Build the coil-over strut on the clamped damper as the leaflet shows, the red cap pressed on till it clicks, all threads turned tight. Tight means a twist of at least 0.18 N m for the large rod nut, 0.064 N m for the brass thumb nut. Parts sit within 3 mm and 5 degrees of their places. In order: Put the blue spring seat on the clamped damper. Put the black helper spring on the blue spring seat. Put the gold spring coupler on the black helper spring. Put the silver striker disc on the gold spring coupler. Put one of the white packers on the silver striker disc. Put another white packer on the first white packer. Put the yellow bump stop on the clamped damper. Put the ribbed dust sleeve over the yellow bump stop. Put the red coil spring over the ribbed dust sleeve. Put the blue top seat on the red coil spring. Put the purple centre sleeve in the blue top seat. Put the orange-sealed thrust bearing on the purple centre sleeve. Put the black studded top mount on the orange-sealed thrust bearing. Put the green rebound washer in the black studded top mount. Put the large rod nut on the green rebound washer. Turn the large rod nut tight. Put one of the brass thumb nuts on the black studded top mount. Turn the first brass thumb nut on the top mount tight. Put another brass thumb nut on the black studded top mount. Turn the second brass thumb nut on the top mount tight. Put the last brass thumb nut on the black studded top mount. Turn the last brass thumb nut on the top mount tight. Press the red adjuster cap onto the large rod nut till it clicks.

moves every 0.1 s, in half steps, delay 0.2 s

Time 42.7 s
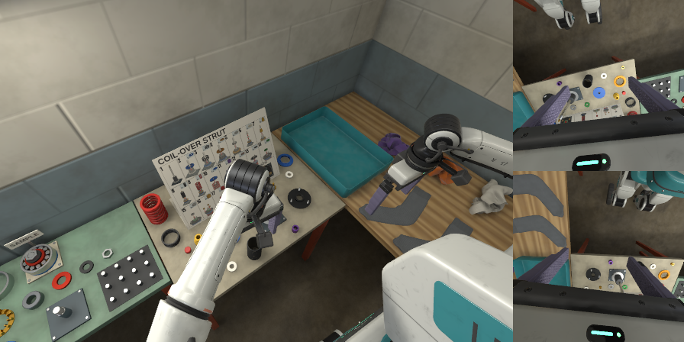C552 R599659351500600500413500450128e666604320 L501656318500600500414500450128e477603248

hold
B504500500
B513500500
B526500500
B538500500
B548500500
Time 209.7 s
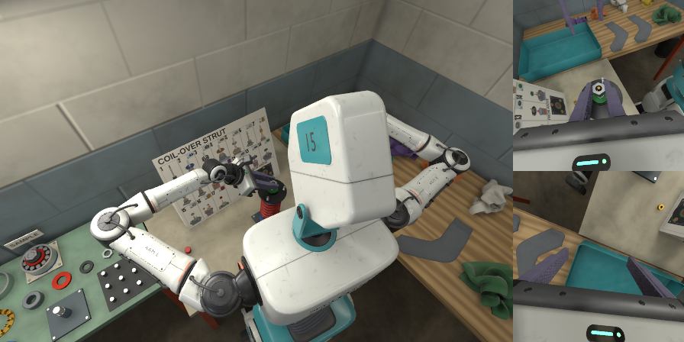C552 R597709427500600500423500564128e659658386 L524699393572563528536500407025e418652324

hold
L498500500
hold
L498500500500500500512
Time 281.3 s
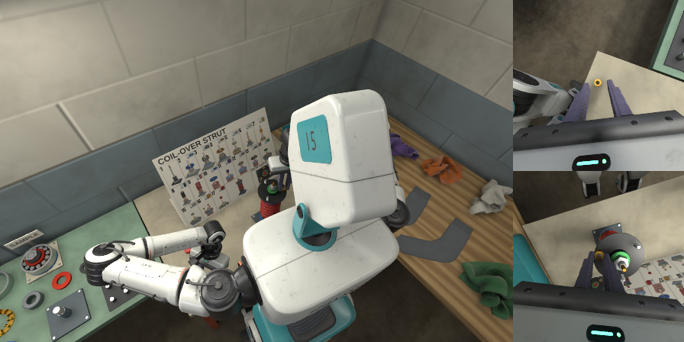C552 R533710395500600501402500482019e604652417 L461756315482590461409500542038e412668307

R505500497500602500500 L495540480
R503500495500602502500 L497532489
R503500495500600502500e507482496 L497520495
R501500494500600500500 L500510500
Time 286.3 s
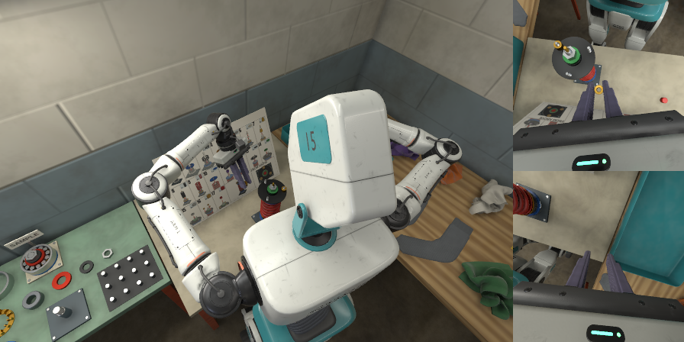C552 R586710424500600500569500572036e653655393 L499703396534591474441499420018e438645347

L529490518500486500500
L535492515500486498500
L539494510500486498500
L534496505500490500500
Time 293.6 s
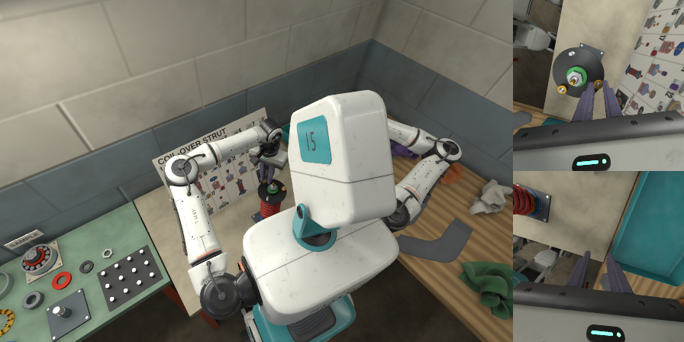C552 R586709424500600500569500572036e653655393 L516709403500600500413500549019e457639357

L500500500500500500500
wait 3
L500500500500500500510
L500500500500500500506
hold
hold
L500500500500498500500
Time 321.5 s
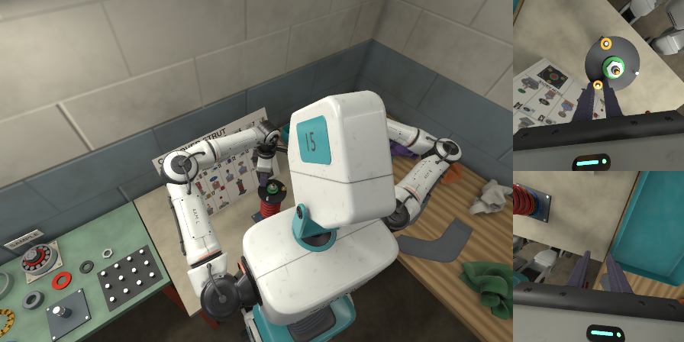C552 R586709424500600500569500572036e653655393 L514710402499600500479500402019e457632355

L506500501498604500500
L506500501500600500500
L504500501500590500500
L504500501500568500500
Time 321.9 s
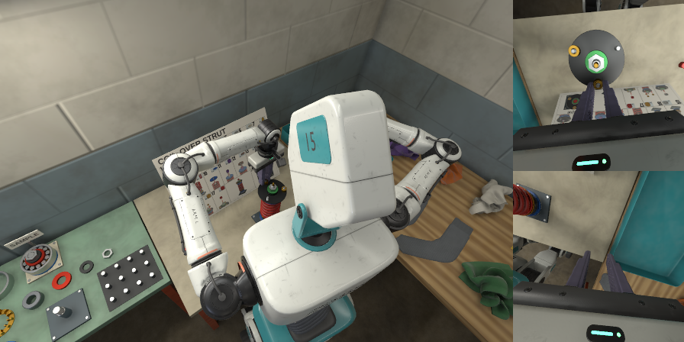C552 R586709424500600500569500572036e653655393 L515710403499600500417500444019e456637356

L501500502500536500500
hold
hold
L502500500500538500500
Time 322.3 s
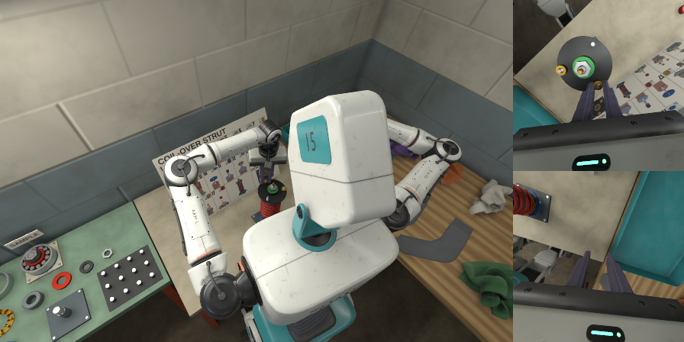C552 R586709424500600500569500572036e653655393 L515710403500600500401500490019e456639357

L504500499500574500500
L504500499500582500500
L504500499500572500500e501504502
L502500499500544500500
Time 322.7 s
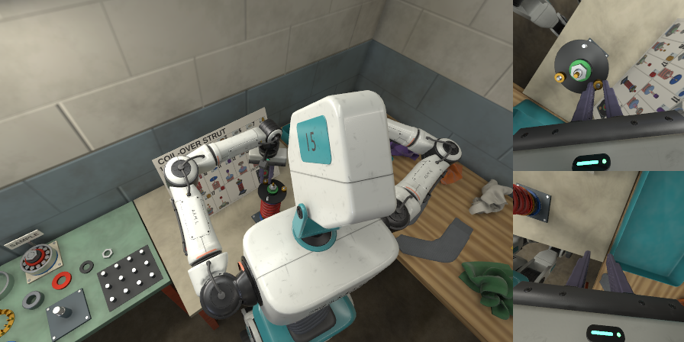C552 R586709424500600500569500572036e653655393 L516710403500600500401500517019e456641358

hold
hold
hold
L500500500500502500511
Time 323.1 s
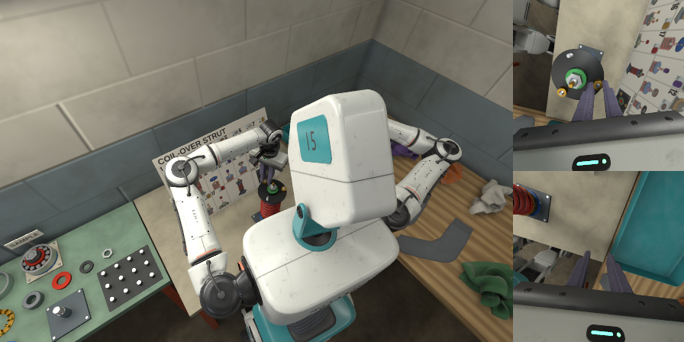C552 R586709424500600500569500572036e653654393 L516710403500600500413500549019e456641358

hold
hold
hold
hold
hold
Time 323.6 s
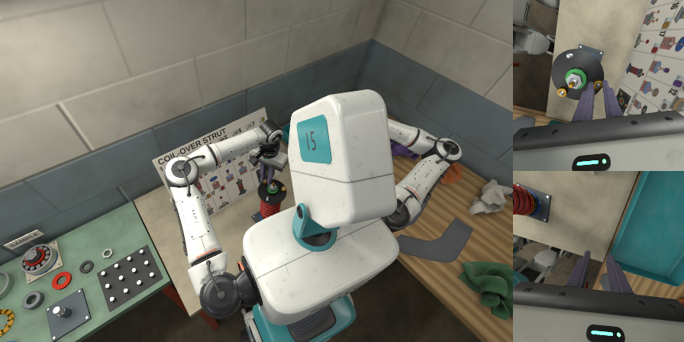C552 R586709424500600500569500572036e653654393 L516710403500600500413500549019e456642358

L502490499
L502470499
L500450498
L500438500
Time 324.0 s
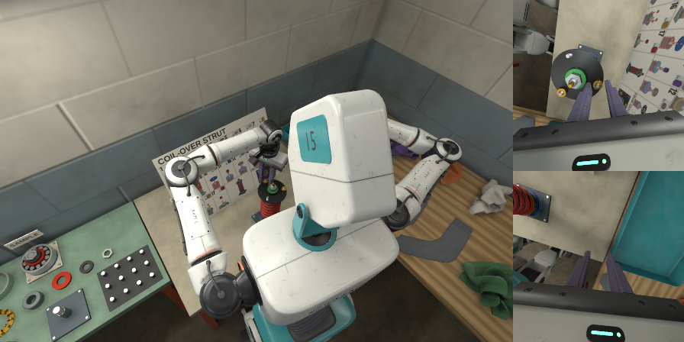C552 R586709424500600500569500572036e653655393 L516710403500600500413500549029e456641358

L496442501500496500500
L492454498500488500500
L485466496500482500500
L477474492498476500500
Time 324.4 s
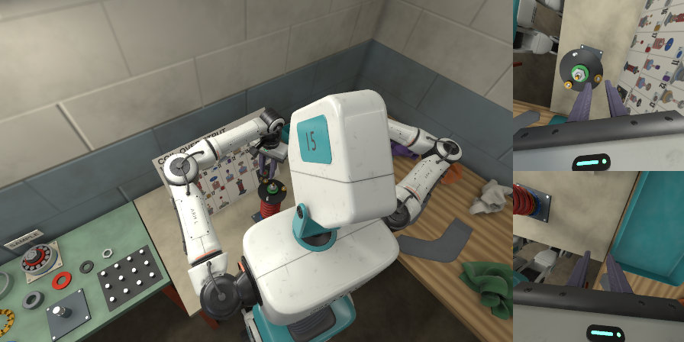C552 R586709424500600500569500572036e653654393 L516698403500600500413500549030e457636357

L459478483498466501500
L434480469495454503500
L412486457491448502500e436484453
L403494452490446499500
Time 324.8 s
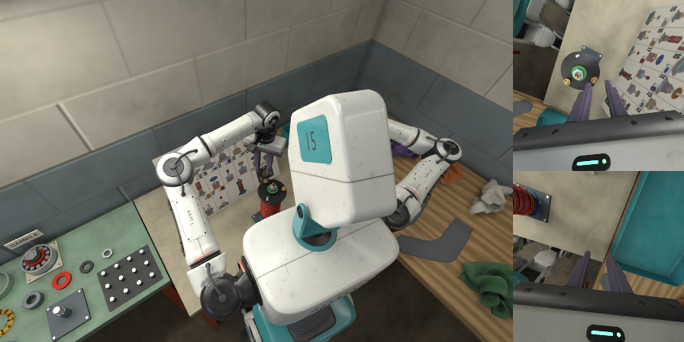C552 R586709424500600500569500572036e653654393 L511691401500600500405500531030e453632353

L403504452488446499500
L402510454486448498500
L404514455486448498500
L404516457486448498500e442514438
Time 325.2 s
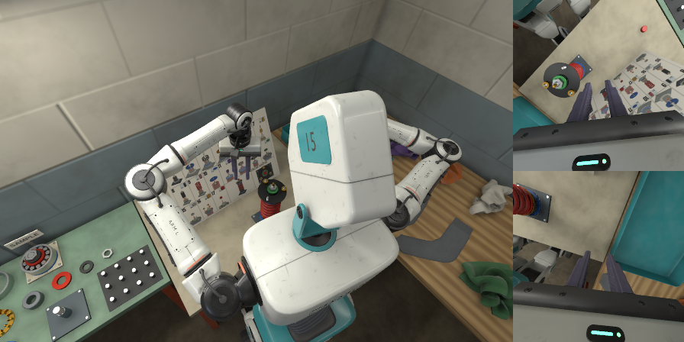C552 R586709424500600500569500572036e653655393 L491690391501600493400501491030e438631342

L405520459486448497500e447516435
L406524464487448495500e450524436
L405530467487448493500e454530437
L407532470486446490500e461530436
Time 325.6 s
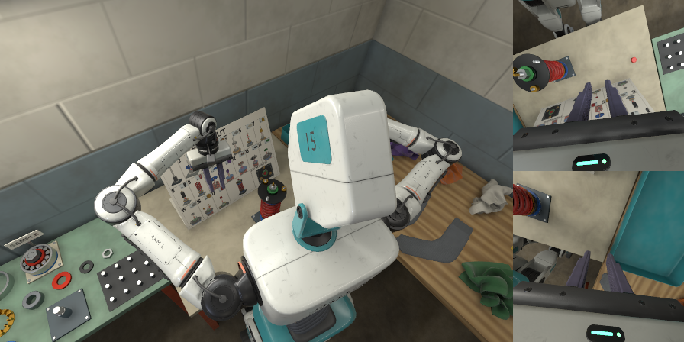C552 R586709424500600500569500572036e653655393 L470693381508599485412500453030e425635328

L409536475488444489500
L410538481489442487500
L410542487491442485500
L410548496492440483500
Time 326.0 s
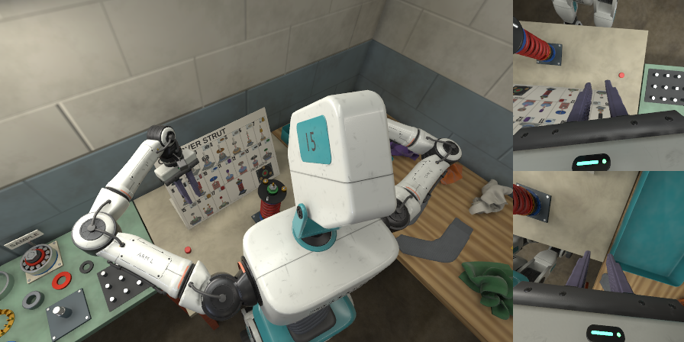C552 R586709424500600500569500572036e653655393 L449700375523596482438500421030e416642314

L414552505494436482500
L419556516496434483500
L432552522498442483500
L451542522501456488500e497516495
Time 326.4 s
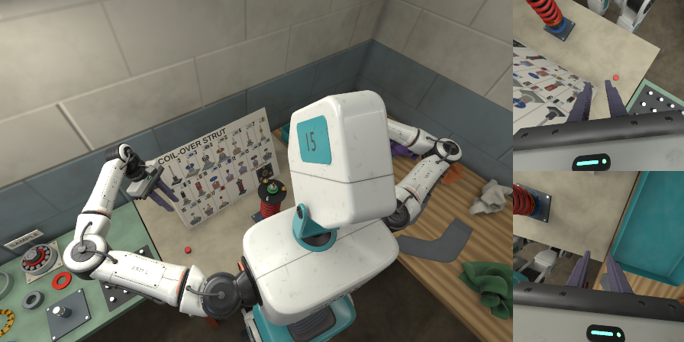C552 R586709424500600500569500572036e653655393 L430711374542590492481500402030e411651305

L468530519502470492500e499508498
L479518517501478494500e500508498
L478526523502472492500e498518500
L467542541505458489500
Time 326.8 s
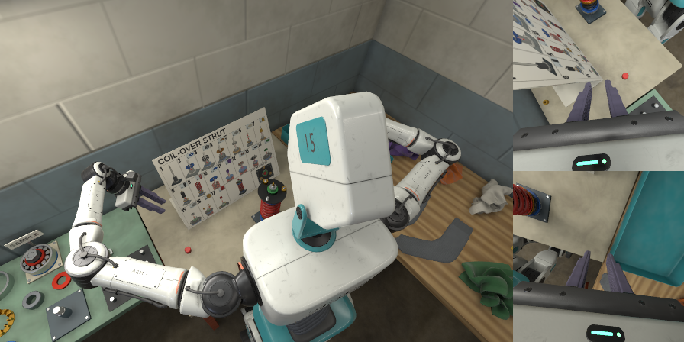C552 R586709424500600500569500572036e653655393 L418720378552585508516500401030e411655303

L460558558508446485500
L462568575510440484500
L469566587512440485500
L479564592512442486500
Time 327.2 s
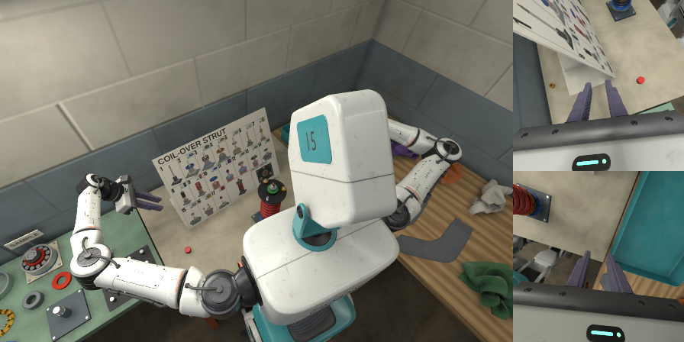C552 R586709424500600500569500572036e653654393 L412729386554580526544500410030e411661304

L488558588513450489500
L494550581512458493500
L500542574510464494500
L503534567509470496500
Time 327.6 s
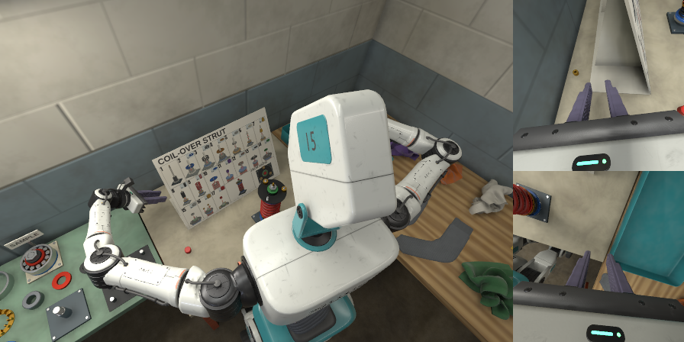C552 R586709424500600500569500572036e653655393 L407743405546571554577499436030e412671307

L507532562509474498500e511518523
L505530559509476498500
L505528553507478498500
L506524543504482499500
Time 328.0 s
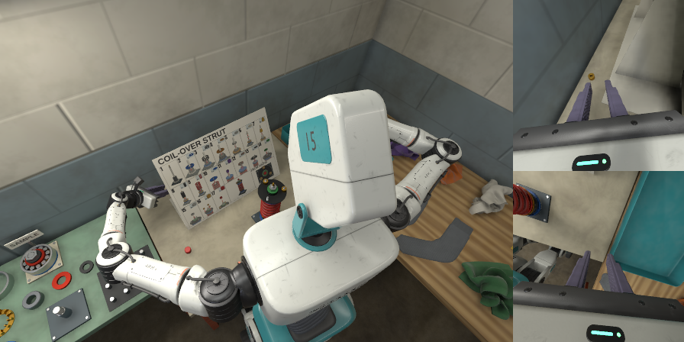C552 R586709424500600500569500572036e653655393 L407751420534565568590500456030e415677312

L505514530504488499500
L501506513
hold
hold
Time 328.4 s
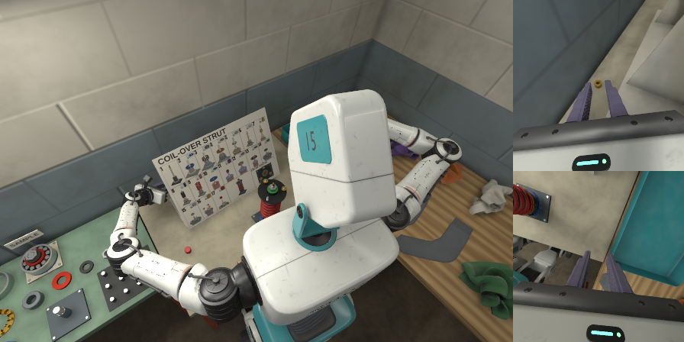C552 R586709424500600500569500572036e653655393 L408756429525562574595500468030e418682317

hold
L505510514
L509520529
L513528538
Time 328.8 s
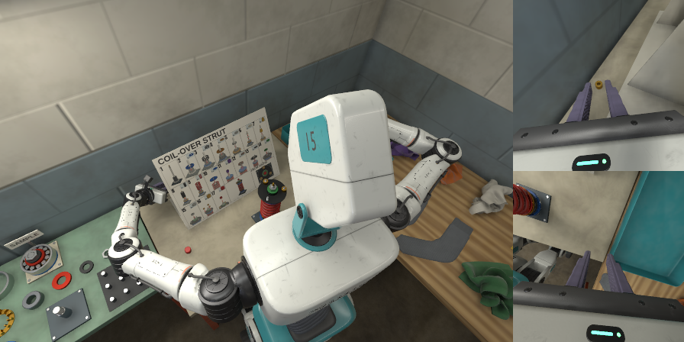C552 R586709424500600500569500572036e653655393 L408756430525562575595500468030e418682317

L511530538
L509530523
L504526509500498502500
L500516502
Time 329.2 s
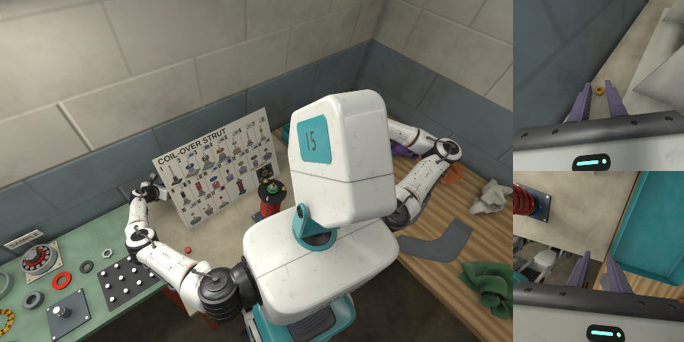C552 R586709424500600500569500572036e653655393 L410763437526562574595499468030e425687327

hold
hold
hold
L498498500500500500479
hold
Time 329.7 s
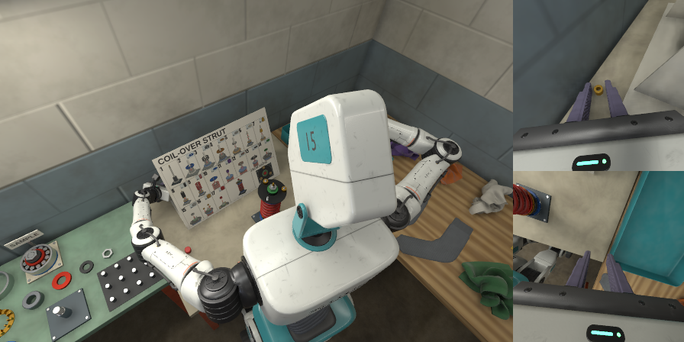C552 R586709424500600500569500572036e653655393 L410765438524562575595500469030e427690329

hold
hold
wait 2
L500490500
L499474498
